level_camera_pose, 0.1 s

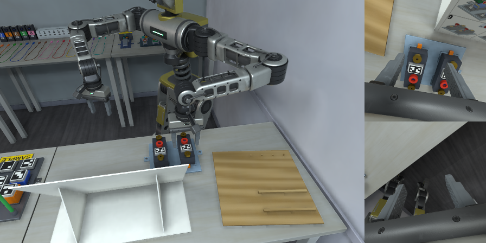R -369 613 831, 0 100 0, -97 0 25, 68. L -2 596 611, -1 100 1, -99 0 -14, 70. Base. Camera 772, -2 63 77, 100 2 0
R408653458500600500403500525068 L500649403499600501401500486070 B500500500

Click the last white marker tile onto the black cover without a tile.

L500650402500600501401500486070
